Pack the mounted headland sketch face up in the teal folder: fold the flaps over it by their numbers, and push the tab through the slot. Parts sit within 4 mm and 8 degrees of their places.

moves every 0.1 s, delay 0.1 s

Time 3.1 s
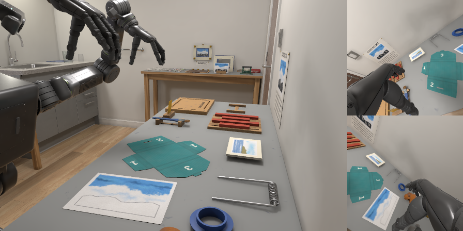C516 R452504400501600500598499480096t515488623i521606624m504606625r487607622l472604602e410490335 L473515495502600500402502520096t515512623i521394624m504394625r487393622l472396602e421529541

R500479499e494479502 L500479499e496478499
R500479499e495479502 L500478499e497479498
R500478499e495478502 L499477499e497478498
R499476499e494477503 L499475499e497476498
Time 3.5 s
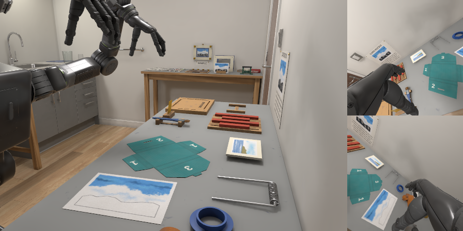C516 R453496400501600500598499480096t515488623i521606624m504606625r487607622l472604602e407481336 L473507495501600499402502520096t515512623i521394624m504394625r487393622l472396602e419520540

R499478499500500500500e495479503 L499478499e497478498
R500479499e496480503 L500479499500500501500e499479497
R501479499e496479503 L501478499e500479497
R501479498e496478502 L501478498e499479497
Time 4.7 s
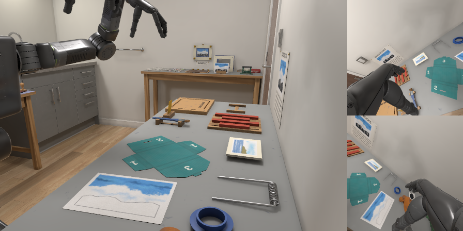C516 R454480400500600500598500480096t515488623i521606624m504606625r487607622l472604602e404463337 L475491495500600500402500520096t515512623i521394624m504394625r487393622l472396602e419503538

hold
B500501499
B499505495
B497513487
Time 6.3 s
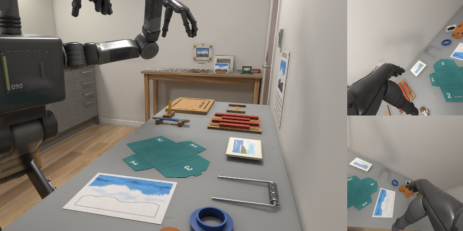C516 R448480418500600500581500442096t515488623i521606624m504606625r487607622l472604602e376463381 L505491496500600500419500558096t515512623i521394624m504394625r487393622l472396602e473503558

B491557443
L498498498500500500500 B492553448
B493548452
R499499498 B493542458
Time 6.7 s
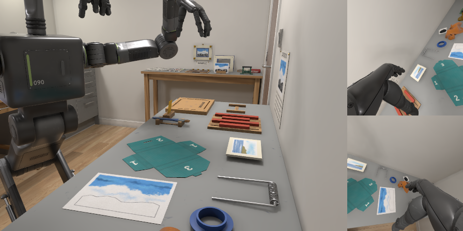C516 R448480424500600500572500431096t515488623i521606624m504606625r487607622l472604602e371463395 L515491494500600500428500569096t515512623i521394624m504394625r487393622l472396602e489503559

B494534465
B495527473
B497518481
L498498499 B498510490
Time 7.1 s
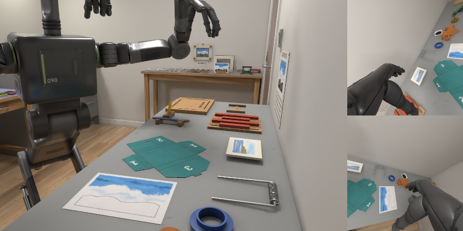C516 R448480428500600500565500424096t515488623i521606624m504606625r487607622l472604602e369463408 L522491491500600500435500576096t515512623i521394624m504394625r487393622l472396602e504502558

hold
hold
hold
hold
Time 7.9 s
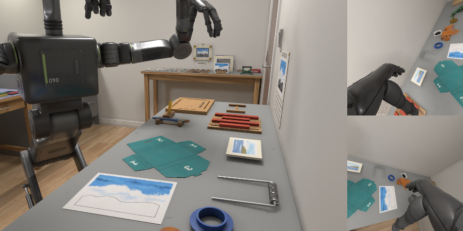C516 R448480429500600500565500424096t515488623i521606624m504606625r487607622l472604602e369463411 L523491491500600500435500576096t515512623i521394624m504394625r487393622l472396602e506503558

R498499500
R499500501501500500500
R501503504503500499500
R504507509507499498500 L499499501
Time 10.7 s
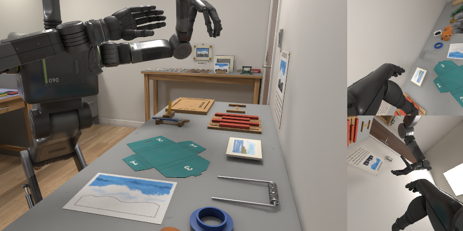C516 R487491435596502472527465590096t515488623i521606624m504606625r487607622l472604602e367514392 L523491491500600500435500576096t515512623i521394624m504394625r487393622l472396602e506503559

R488554471544521530500e491502497
R481555475541522528500e490501497
R476554480538523527500e492500498
R471552483536524526500e492500498
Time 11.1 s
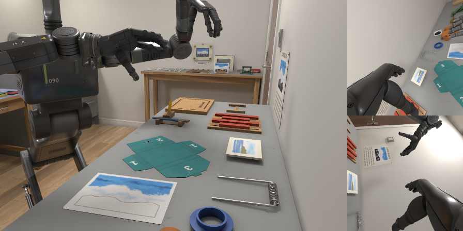C516 R482515424575557465566442547096t515488623i521606624m504606625r487607622l472604602e363516391 L523491491500600500435500576096t515512623i521394624m504394625r487393622l472396602e506503558

R468549488532524524500e493500498
R465546490528524523500e493500498
R463541492524523521500e493499499
R463536495520522520500e494500499
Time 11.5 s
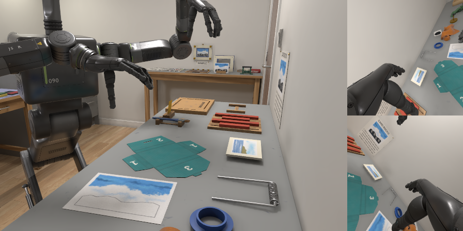C516 R468535420541589478591458498096t515488623i521606624m504606625r487607622l472604602e359516390 L523491491500600500435500576096t515512623i521394624m504394625r487393622l472396602e506503558

R464531497517520518500e495499499
R467526498514519516500
R469521498511517514500
R473517499508514512500
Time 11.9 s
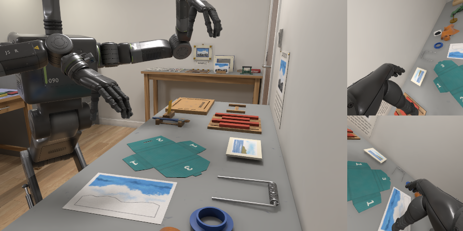C516 R454548419515599492592483466096t515488623i521606624m504606625r487607622l472604602e357516389 L523491491500600500435500576096t515512623i521394624m504394625r487393622l472396602e506503559

R476514499506511510500
R481510500505509508500
R486506500503507505500
R492503500502504503500
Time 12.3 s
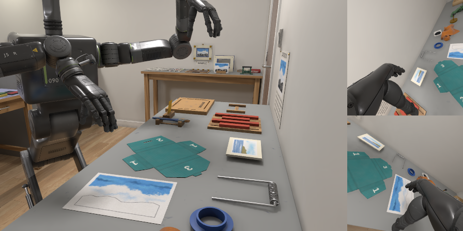C516 R445553419502600499587498452096t515488623i521606624m504606625r487607622l472604602e355517389 L523491491500600500435500576096t515512623i521394624m504394625r487393622l472396602e506503558

hold
R498499500
hold
hold
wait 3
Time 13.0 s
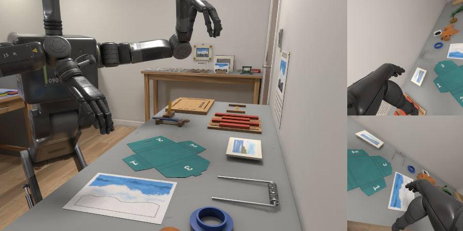C516 R443554419500600500586500450096t515488623i521606624m504606625r487607622l472604602e355517389 L523491491500600500435500576096t515512623i521394624m504394625r487393622l472396602e506503558

R498498500
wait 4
Lt500503499i500496498m500498499
Lt500511495i500486493m500491496r500495498l500498499
Lt500518489i500481488m500485491r500489494l499493495
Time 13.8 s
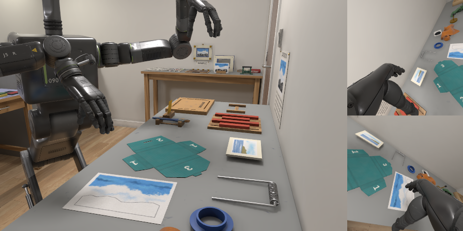C516 R443554419500600500586500450096t515488623i521606624m504606625r487607622l472604602e355517389 L523491491500600500435500576096t515513623i521394624m504393625r487393622l472396602e506503558

Lt504521485i500480486m500484489r500480487l498485488
Lt500514488i500486488m500485488r500485488l498484485
Lt500507493i500493492m500490491r500492493
Lt497502497i500497496r500494494
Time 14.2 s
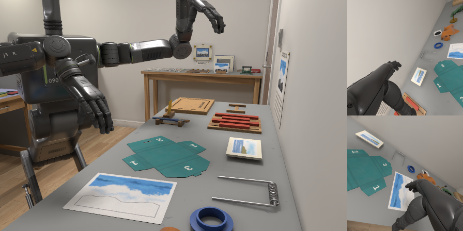C516 R443554419500600500586500450096t515488623i521606624m504606625r487607622l472604602e355517389 L523491491500600500435500576096t517535608i521372609m504374612r487375609l470381591e506503558

Lt499501499r500495496
L499500499t499498502i500503503m500503503r500503503l501504504
L501505497500498500500t500492507i500509508m500509508r500506505e499500506
L505514494500496500500t500490508i500503503m500502501r500505504l500499499e498501510
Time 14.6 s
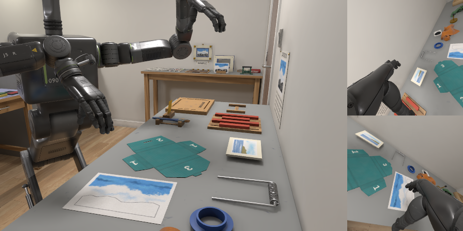C516 R443554419500600500586500450096t515488623i521606624m504606625r487607622l472604602e355517389 L523491491500600500435500576096t515535608i521372609m504372610r487373608l471383592e506503558

L511527489500493500500t500487508i500507503m500504501r500504503l500498498
L516539483500490500500t500499501i500504503m500504503r500504503l501500500
L520547479500488500500t500501499i500503503m500503504r500504503l501502502
L521549478500487500500t500502499i500501502m500503503
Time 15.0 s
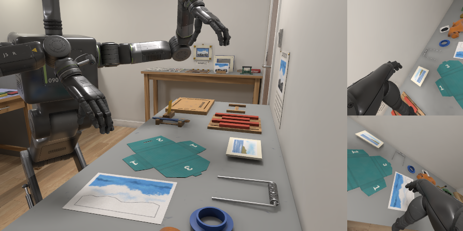C516 R443554419500600500586500450096t515488623i521606624m504606625r487607622l472604602e355517389 L528503485500600500428500569096t515525615i521380614m504378615r487379612l472383593e506505561

L521551478500487499500t500499501i500502502m500503502
L521551478500487499500t500499501
L521551478500487499500t500499501
L522551478500487500500t500490504i500508503m500504501
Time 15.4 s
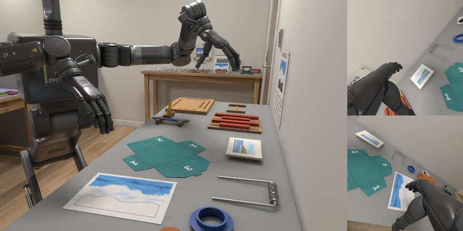C516 R443554419500600500586500450096t515488623i521606624m504606625r487607622l472604602e355517389 L537524477500600500417500555096t515525615i521381616m504381617r487380613l472384593e506512559

L522550478499486500500t500499500i500501500m500499500
L522550478499487499500i500498499m500499500
L521550478500487499500t500505498i500496498
L520550479500489499500
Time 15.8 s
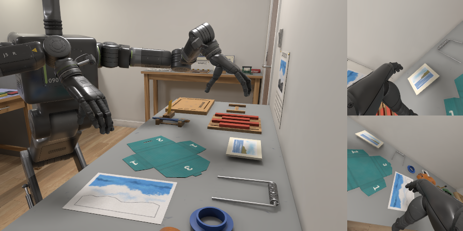C516 R443554419500600500586500450096t515488623i521606624m504606625r487607622l472604602e355517389 L547544468500600500408500540096t515523616i521382617m504381618r487380613l472384593e507519553

L520548479500491499500
L519545480500494499500
L518543481e498513478
L517541483
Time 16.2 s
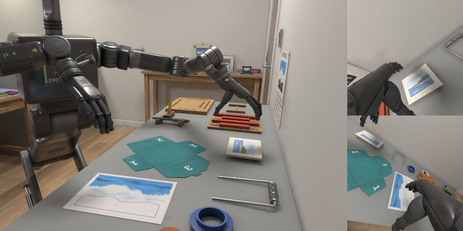C516 R443554419500600500586500450096t515488623i521606624m504606625r487607622l472604602e355517389 L555563460500600501404500529096t515525616i521382616m504381618r487380613l472384593e507527543

L515534486
L510526489
L506515493
L502506497
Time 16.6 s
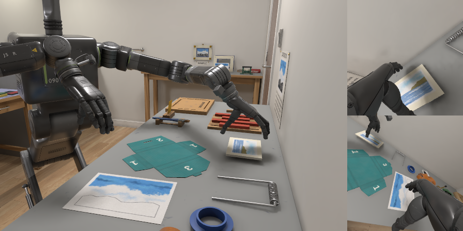C516 R443554419500600500586500450096t515488623i521606624m504606625r487607622l472604602e355517389 L561577455500600501404500529096t515525616i521382616m504381618r487380613l472384593e506531536

L500500499
hold
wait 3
L498497500
L497496500
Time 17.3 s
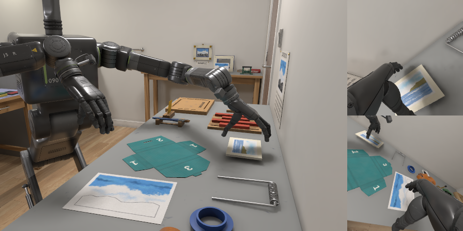C516 R443554419500600500586500450096t515488623i521606624m504606625r487607622l472604602e355517389 L561578454500600500404500529096t515525616i521382616m504381618r487380613l472384593e505532534

hold
hold
hold
L500506501
L500513501
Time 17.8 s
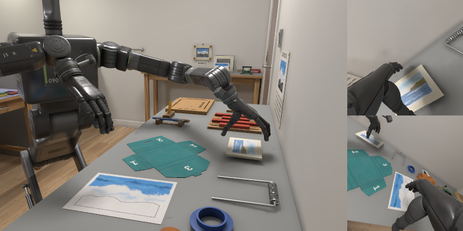C516 R443554419500600500586500450096t515488623i521606624m504606625r487607622l472604602e355517389 L561577454500600500404500529096t515525616i521382616m504381618r487380613l472384593e505532535

L500521501
L499522500
L499518500
L499510500
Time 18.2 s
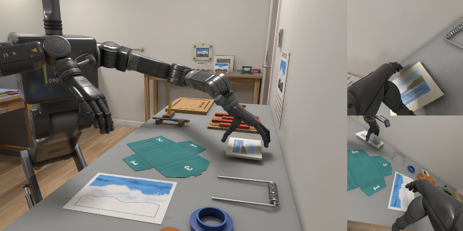C516 R443554419500600500586500450096t515488623i521606624m504606625r487607622l472604602e355517389 L561584454500600500404500529096t515525616i521382616m504381618r487380613l472384593e505535534

L499503500
hold
hold
Lt500498501i500501501m500503502r500502502l500503503
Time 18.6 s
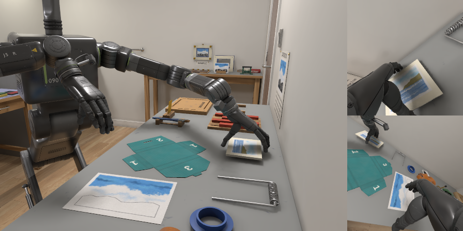C516 R443554419500600500586500450096t515488623i521606624m504606625r487607622l472604602e355517389 L561588454500600500404500529096t515525616i521382616m504381618r487380613l472384593e504536534

Lt500492505i500507505m500508505r500508505l500508506
Lt500488507i500511507m500512507r500512507l500511508
Li500511507m500510506r500511506l500506504
Lt500493503i500506503m500505502r500504503l500504503
Lt500493502i500502500m500499499r500499500l500503502
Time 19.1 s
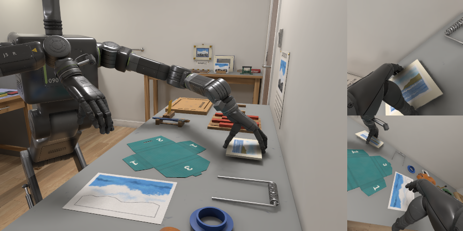C516 R443554419500600500586500450096t515488623i521606624m504606625r487607622l472604602e355517389 L561587454500600500404500529096t515518621i521389622m504391624r487391620l472394601e504536534

Lt500487504i500504501m500500499r500501500
Lt500483505i500506502m500502500r500502501
Li500508503m500504501r500503501
Lm500505501
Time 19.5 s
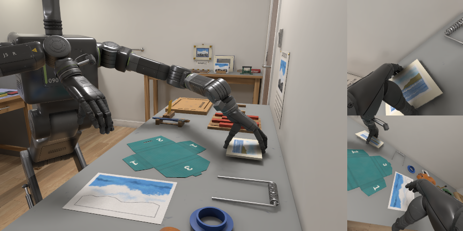C516 R443554419500600500586500450096t515488623i521606624m504606625r487607622l472604602e355517389 L561587454500600500404500529096t515515622i521389621m504390623r487390620l472397603e504536534

Lr500504501
hold
Lr500503501
hold
L498496500
L498491500
L494481500
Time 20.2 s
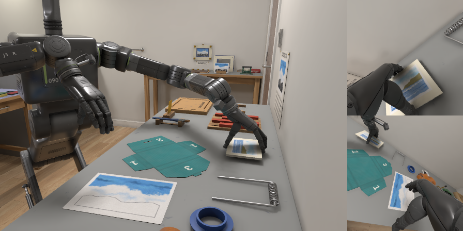C516 R443554419500600500586500450096t515488623i521606624m504606625r487607622l472604602e355517389 L561587454500600500404500529096t515515622i521389621m504390623r487390620l472397603e504536534

L489468500
L480458499e505484507
L472451498e505481506
L466452498500501501500
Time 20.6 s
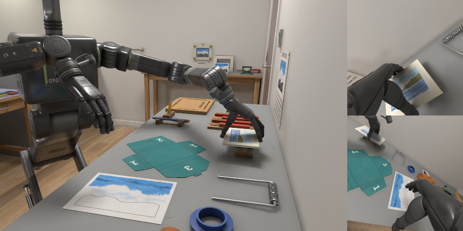C516 R443554419500600500586500450096t515488623i521606624m504606625r487607622l472604602e355517389 L554573454501600500404500529096t515515622i521389621m504390623r487390620l472397603e506530537

L465453498500502501500t499486504i500509503r501503501
L465464498500506501500
L465475497500512500500
L466487498500517500500
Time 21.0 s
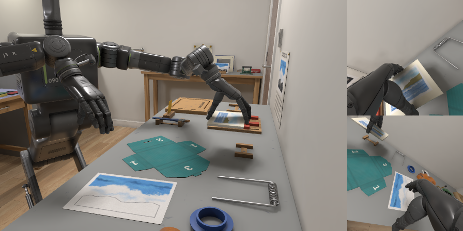C516 R443554419500600500586500450096t515488623i521606624m504606625r487607622l472604602e355517389 L543559453500600500406500534096t515516622i521389622m504390624r488390620l472397603e507527538

L467494498500519500500
L467497498500521500500
L467498498500521500500
R499498500 L467498498500521501500
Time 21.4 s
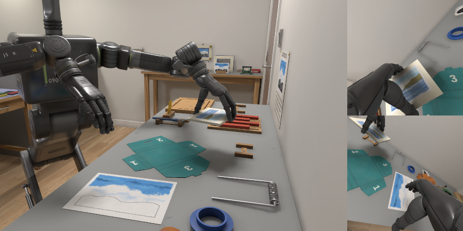C516 R443554419500600500586500450096t515488623i521606624m504606625r487607622l472604602e355517389 L530557452501600500418501557096t515516622i521389622m504390624r488390620l472397603e507527543

L466499498500521501500
L466503498500519500500e500498508
L465510498500516500500e499501507
L463519498500511500500
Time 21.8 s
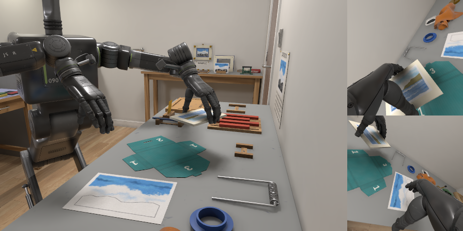C516 R443554419500600500586500450096t515488623i521606624m504606625r487607622l472604602e355517389 L518558451501600500436501577096t515516622i521389622m504390624r488390620l472397603e507527548

L459531497500507501500
L458539497
L459542497
L463539498
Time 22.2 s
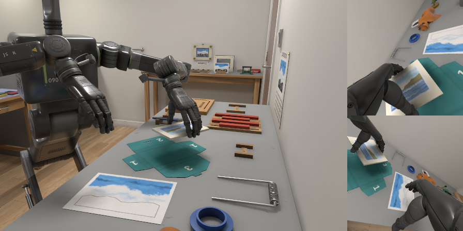C516 R443554419500600500586500450096t515488623i521606624m504606625r487607622l472604602e355517389 L502571450500600500443500582096t515516622i521389622m504390624r488390620l472397603e506531548

L470536499
L480527499
L491516500m501504501r500502500
L497507500
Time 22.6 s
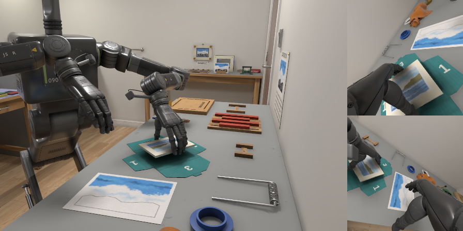C516 R443554419500600500586500450096t515488623i521606624m504606625r487607622l472604602e355517389 L492584450500600500443500582096t515516622i521389622m504390624r488390620l472397603e503539546

hold
Lr500501500
hold
hold
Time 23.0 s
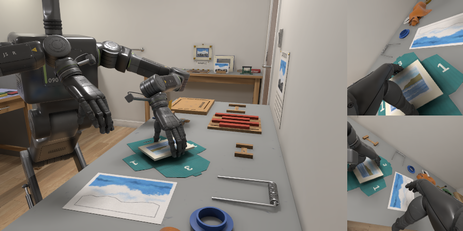C516 R443554419500600500586500450096t515488623i521606624m504606625r487607622l472604602e355517389 L492585450500600500443500582096t515516622i521389622m504390624r488390620l472397603e503540546

L499499501
L499501501
L499503502
L499504501
L499505501
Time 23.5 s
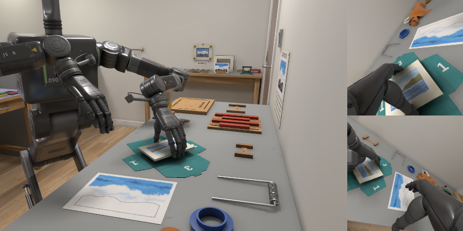C516 R443554419500600500586500450096t515488623i521606624m504606625r487607622l472604602e355517389 L492586450500600500443500582096t515516622i521389622m505390624r488390620l472397603e503540546

L499505500
L499504500
L499503500
L499499500t501486504r500501500
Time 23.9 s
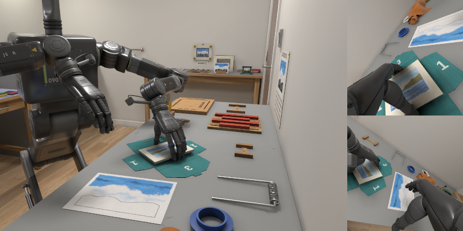C516 R443554419500600500586500450096t515488623i521606624m504606625r487607622l472604602e355517389 L492588450500600500443500582096t515516622i521389622m504390624r488390620l472397603e503542546

hold
hold
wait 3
Lt499488503i499508502m500504500r499500500
Lt500495501i500503501m500502500r499500500
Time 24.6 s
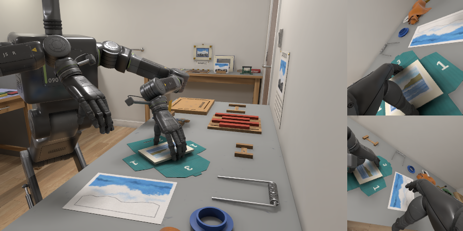C516 R443554419500600500586500450096t515488623i521606624m504606625r487607622l472604602e355517389 L492588450500600500443500582096t515516622i521390622m504390624r488390619l472397603e503542546

Lt500501500i500499500m500499500r501500500
Li500499500m500499500r501499499l500499499
Lt500501499i500498499m500498499r501498499l500498498
Lt500502498i500498498m500497498r500497498l500497498
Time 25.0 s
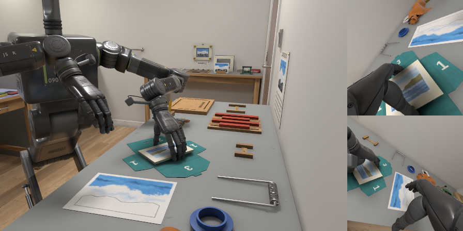C516 R443554419500600500586500450096t515488623i521606624m504606625r487607622l472604602e355517389 L492588450500600500443500582096t515517621i521388621m504389623r488389619l472397602e503542546

Lt500507496i500494496m500493496r500493495l500492495
Lt498508495i500493495m500493495r499492495l500491494
Li500496497r499494497l500492494
Lt497502498r500498499l500495496
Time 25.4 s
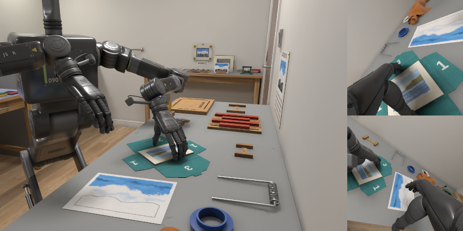C516 R443554419500600500586500450096t515488623i521606624m504606625r487607622l472604602e355517389 L492588450500600500443500582096t514524617i521382617m504382619r488381614l472388597e503542546

Lt501501499
hold
Lt502500500
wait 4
L499499501
hold
L500499501
hold
hold
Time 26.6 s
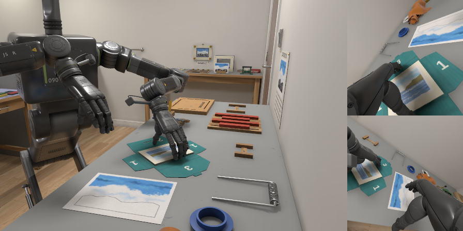C516 R443554419500600500586500450096t515488623i521606624m504606625r487607622l472604602e355517389 L492588450500600500443500582096t515525616i521382616m504381617r488381614l472384594e503541546

hold
L499492500
L500482501
L506468505
L511459510
